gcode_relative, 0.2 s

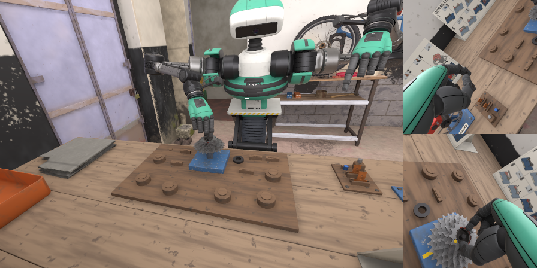R 485 -138 132, -1 0 -100, 83 56 -1, 11, tips 15 28 123, 16 65 124, 6 43 71, -10 40 63, -21 39 57. L 395 300 281, 0 -1 -100, -91 42 0, 0, tips 33 -78 94, 29 -110 122, 6 -40 64, -10 -38 59, -22 -37 54. Base. Camera 1054 43 421, -85 -31 -43, -29 95 -10

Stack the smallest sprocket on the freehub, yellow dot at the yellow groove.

T1 G91 G1 X0.8 Y0.5 Z-0.5 A0.0 B0.0 C2.5 S13.0
T1 M100 (thumb) -0.8 -3.0 0.3
T1 M100 (index) -1.2 4.2 0.2
T1 M100 (middle) 0.0 0.0 -1.3
T1 M100 (ring) 0.1 0.2 -2.7
T1 M100 (little) 0.0 1.0 -1.7
